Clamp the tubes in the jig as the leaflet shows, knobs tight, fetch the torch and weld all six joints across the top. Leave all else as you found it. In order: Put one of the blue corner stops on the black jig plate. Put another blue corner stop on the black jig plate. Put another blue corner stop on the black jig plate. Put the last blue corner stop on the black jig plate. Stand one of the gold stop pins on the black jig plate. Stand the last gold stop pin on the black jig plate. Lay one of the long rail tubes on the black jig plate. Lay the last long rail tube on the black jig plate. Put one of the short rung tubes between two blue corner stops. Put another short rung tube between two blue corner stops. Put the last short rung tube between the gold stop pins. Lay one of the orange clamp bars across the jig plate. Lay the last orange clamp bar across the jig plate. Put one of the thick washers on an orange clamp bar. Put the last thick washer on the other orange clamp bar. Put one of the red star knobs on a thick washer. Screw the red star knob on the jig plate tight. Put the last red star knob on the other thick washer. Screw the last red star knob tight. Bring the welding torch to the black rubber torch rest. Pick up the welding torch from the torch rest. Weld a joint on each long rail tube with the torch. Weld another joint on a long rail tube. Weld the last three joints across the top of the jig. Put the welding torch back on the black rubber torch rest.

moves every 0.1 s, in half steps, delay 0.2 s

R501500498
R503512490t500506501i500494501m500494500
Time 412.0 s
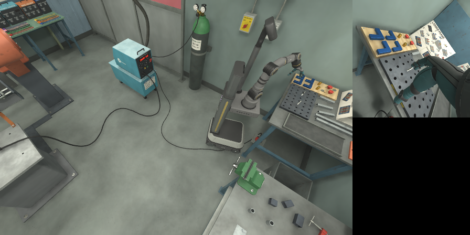C556 R774742534500600500595500470080t513490603i518589604m503590605e681694498

R505532478t500511501i500489501m500488500
R510558460t500511501i500488501m500488500
R512582445t500512500i500489500m500488500
R514586441t500503500i500501500m500499500
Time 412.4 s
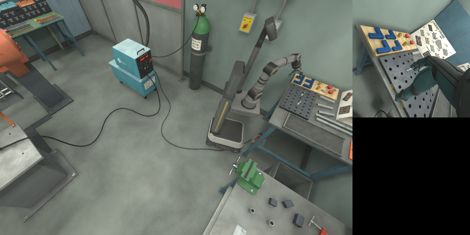C556 R774744532500600500595500470071t513497605i518581606m503582605e681694498

R510576448t500510500i500494500m500497500
R508554464t500503500i500498500m500497500
Rt500505500m500495500
Ri500497500m500495500
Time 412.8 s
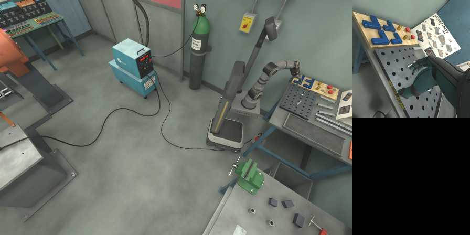C556 R776758523500600500595500470054t513508605i518573606m503575605e681694497

Rt500510499i500494499
Rt501523496i500485498m500493499
Rt500501500i500499500m500499500
Rt500493500
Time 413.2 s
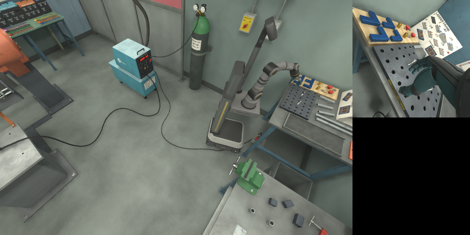C556 R777759522500600500595500470044t513513604i518569605m503570605e681694497

hold
Ri500503500
R502498496t500497500
hold
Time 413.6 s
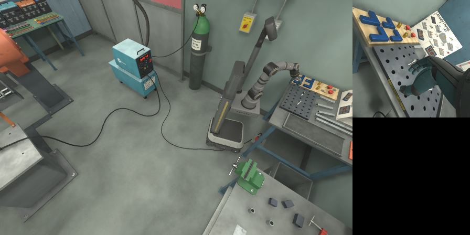C556 R777759523500600500595500470046t513510604i518569605m503569605e681694497

hold
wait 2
B500503499
B500510495
B501520489
